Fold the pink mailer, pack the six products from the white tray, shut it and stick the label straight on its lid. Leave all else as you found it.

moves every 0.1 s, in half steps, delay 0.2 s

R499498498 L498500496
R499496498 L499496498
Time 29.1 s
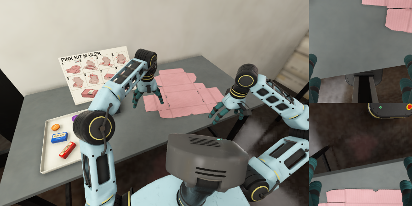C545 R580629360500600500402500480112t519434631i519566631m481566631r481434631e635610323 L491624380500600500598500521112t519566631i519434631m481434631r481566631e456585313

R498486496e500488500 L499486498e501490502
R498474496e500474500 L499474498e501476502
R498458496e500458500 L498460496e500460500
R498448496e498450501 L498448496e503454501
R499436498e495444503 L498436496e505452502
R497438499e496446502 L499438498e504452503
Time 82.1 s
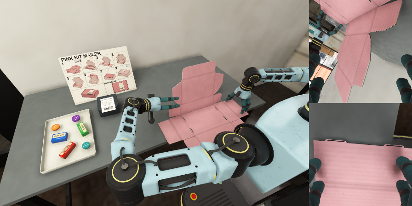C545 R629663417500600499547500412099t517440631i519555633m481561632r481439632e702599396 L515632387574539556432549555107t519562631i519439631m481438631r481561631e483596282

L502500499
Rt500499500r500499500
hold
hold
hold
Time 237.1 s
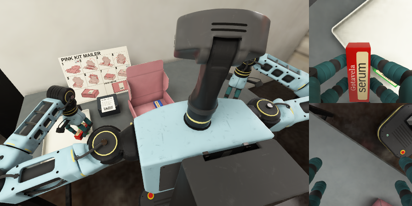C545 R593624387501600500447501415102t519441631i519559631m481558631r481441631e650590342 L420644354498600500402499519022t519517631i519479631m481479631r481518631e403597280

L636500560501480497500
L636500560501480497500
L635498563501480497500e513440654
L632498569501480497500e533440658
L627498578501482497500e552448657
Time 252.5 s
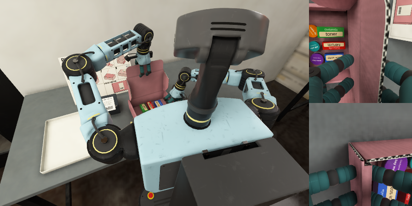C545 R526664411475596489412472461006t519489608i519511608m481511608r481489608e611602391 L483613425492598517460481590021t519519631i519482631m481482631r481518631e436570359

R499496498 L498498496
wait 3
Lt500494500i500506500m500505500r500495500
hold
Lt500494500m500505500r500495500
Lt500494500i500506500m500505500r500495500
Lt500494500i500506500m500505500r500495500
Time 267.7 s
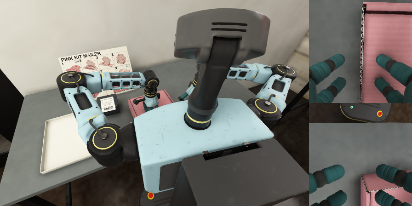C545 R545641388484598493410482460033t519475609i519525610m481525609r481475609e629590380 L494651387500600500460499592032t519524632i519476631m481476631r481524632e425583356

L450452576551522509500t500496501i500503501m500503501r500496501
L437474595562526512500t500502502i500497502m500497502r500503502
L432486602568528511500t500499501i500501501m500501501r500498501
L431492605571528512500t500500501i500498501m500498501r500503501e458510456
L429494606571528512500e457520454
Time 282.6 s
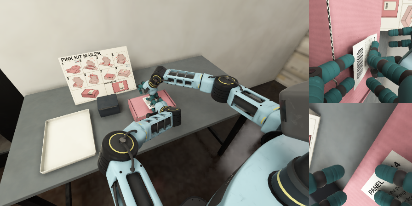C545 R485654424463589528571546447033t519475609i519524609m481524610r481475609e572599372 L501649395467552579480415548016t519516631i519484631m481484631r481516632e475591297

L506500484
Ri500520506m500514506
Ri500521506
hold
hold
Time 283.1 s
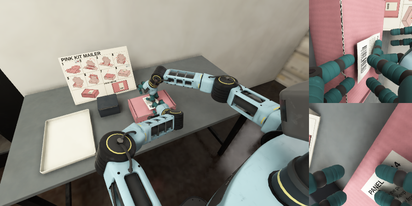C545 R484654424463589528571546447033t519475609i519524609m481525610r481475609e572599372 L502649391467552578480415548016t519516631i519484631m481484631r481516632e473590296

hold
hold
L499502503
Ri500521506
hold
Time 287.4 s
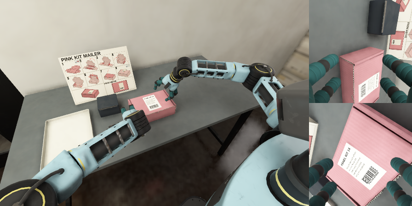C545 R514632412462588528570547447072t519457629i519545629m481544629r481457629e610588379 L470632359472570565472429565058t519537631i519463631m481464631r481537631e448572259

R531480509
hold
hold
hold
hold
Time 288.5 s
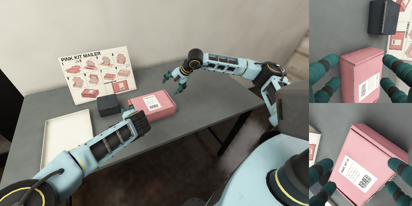C545 R522628415462588528571547447070t519457629i519543629m481543629r481457629e616587378 L470631359472571565472429565058t519537631i519463631m481464631r481537631e448572259

hold
hold
R476510505500510500500t500509491i500485484m500485484r500515484
R452522512500520500500t500515483i500485483m500485483r500515483
R435530516500528500500t500513485i500487485m500488485r500512485
R431532518502530499500t500509489i500493490m500493490r500507490
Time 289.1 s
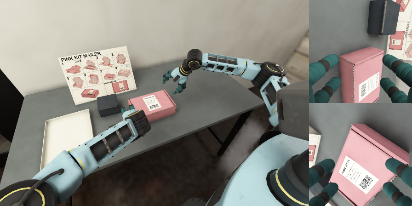C545 R519629416464588529568547443050t519466621i519532619m481532619r481468619e612587379 L470631358472570565472429565058t519537631i519463631m481464631r481537631e448572259

R431532518502530499500t500499500i500498498m500498498r500502498
R434532519503530501500t500503499i500494497m500494497r500506497
R434532519503528501500t500501499i500499499m500499499r500501499
R432530520503528501500t500505497i500496498m500496498r500504498
R431530518503530501500t500501498i500501499m500501499r500499499
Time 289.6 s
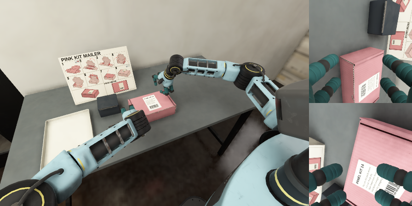C545 R504637421472589536554546429034t519474612i519524611m481524610r481476610e593589379 L470631358472571565472429565058t519537631i519463631m481464631r481537631e448572259

R434532519503530501500
R437536517503528501500
R445538516503524501500
R464544509503516501500
R482548504
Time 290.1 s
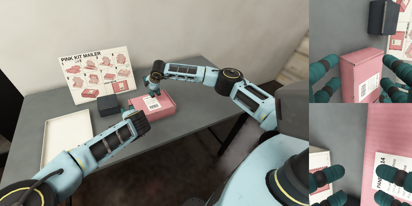C545 R490645426481589541538546420034t519475610i519525610m481525609r481475609e571593372 L470631358472571565472429565058t519537631i519463631m481464631r481537631e448572259

R496544500
R502536499
R501528497
R502522499
R502516499
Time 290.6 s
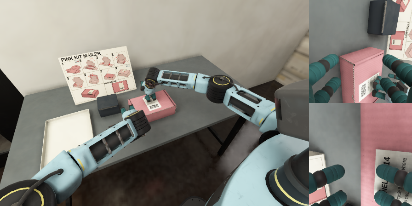C545 R487654427482588543535547419033t519475610i519524609m481524609r481475609e566597369 L470631358472571565472429565058t519537631i519463631m481464631r481537631e448572259

Rm500502502
Ri500504503m500504503
hold
Ri500505504m500505504
Ri500506505m500506505
Ri500507505m500507505
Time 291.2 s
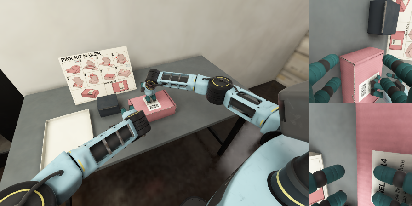C545 R487654426482589543535546419031t519475610i519522607m481522607r481475609e565598368 L470631358472570565472429565058t519537631i519463631m481464631r481537631e448572259

R501508502
R501496502i500508505m500508505
R503480501i500508505m500508505
R512452497503498501500i500508505m500508505
R524426490501492502500m500506503
R553422481501480502500i500500499m500500499
R576434474500470500500i500497497m500497497
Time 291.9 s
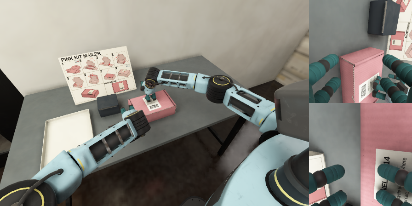C545 R488650427481588543536547419037t519475610i519528612m481528612r481475609e569594371 L470632359472571565472429565058t519537631i519463631m481464631r481537631e448572259

R592448470500462500500
R597452470497460499500i500498498m500498498
R597454470497460499500
R596452469497460499500
R595452467499460498500
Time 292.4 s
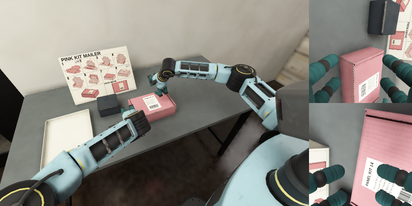C545 R504637421471588538554548430034t519475610i519526610m481526610r481475609e597589380 L470631359472571565472429565058t519537631i519463631m481464631r481537631e448572259

R590456470499462498500e598484490
R563470478497474499500e563492492
R532484489497486499500e529494495
R509494496
hold
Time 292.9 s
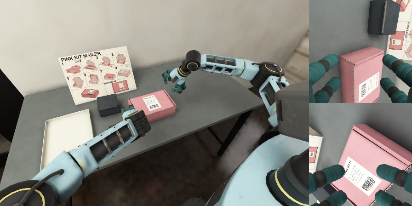C545 R522628415462588529570548446034t519475610i519525610m481525610r481475609e616587378 L470631358472570565472429565058t519537631i519463631m481464631r481537631e448572259

hold
hold
hold
hold
hold
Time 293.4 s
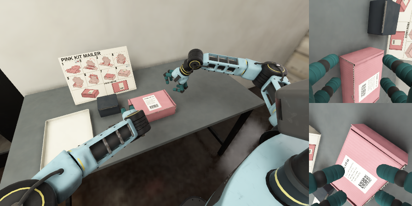C545 R522628415462588528571547447034t519475610i519525610m481525610r481475609e617587378 L470631359472571565472429565058t519537631i519463631m481464631r481537631e448572259

hold
hold
hold
hold
hold
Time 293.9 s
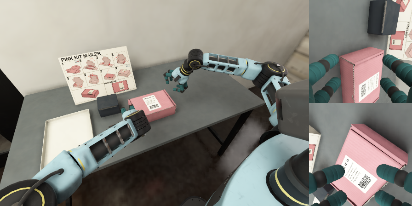C545 R522628415462588528571547447034t519475610i519525610m481525610r481475609e617587378 L470631359472571565472429565058t519537631i519463631m481464631r481537631e448572259

done
